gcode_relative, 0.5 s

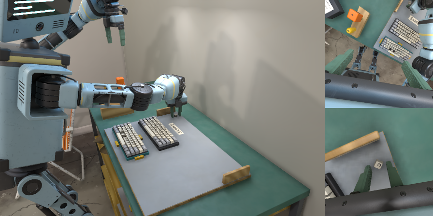R 655 -232 892, 7 14 -99, 90 -44 0, 34. L 426 -70 1316, 0 0 -100, 0 -100 0, 110. Base. Camera -185 -1127 1516, 58 70 -43, 75 -66 -5

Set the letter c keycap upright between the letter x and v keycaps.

T1 G91 G1 X3.3 Y3.4 Z14.1 A0.0 B0.0 C-12.5 S27.5
